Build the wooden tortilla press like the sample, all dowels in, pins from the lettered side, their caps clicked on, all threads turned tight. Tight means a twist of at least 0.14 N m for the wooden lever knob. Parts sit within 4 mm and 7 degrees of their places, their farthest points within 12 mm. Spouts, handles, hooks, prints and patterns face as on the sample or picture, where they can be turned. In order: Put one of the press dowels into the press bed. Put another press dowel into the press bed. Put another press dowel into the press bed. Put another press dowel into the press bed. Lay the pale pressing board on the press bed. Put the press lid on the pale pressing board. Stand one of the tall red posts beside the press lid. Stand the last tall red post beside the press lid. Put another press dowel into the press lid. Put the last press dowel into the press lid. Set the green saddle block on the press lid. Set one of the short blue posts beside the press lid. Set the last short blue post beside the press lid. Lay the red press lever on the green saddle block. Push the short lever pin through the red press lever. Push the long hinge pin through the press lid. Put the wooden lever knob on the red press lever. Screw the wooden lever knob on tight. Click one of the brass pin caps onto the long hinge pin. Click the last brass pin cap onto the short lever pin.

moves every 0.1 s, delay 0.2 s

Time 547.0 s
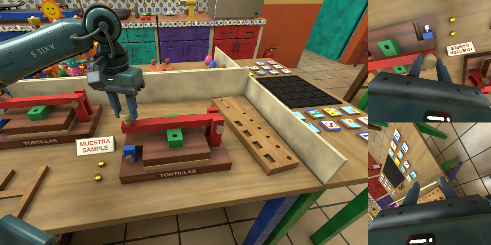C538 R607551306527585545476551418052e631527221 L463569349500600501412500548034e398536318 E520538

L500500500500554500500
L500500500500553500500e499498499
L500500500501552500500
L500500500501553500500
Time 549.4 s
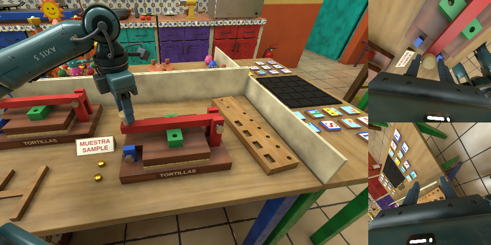C538 R607551306527585545476551418052e631527221 L463569349501600500558500418043e398540319 E520538

L500500500500478500500
L500500500499458500500e499496499
L500500500499449500500
L500500500500447500500
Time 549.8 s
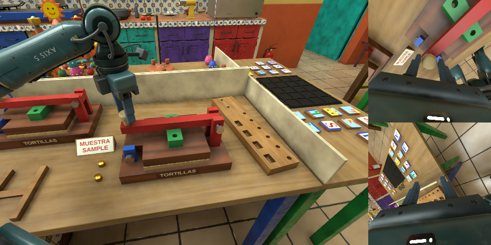C538 R607551306527585545476551418052e631527221 L463570349501600500575499434043e398539319 E520538

L500500500500447500500
L500500500499447500500
L500500500499447499500
L500500500500447499500e498497498
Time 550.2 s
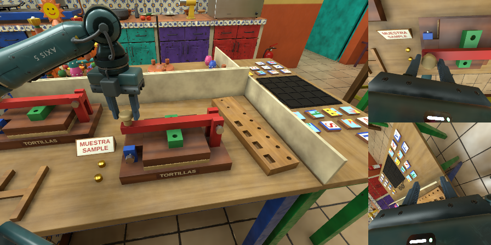C538 R607551306527585545476551418052e631528221 L463570349501600500600499508043e398539319 E520538

L500500500500447500500
L500500500499447500500
L500500500499447500500
L500500500500447500500
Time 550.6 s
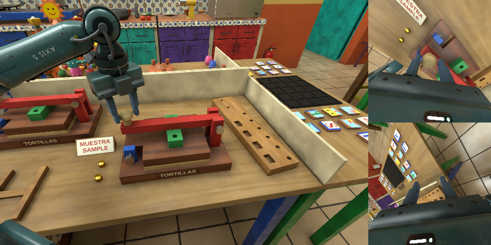C538 R607551306527585545476551418052e631528221 L463570349501600500563499578043e398538318 E520538

L500499500500447500500e499497499
L500499500500447500500
L500500500499447499500
L500501500499447499500
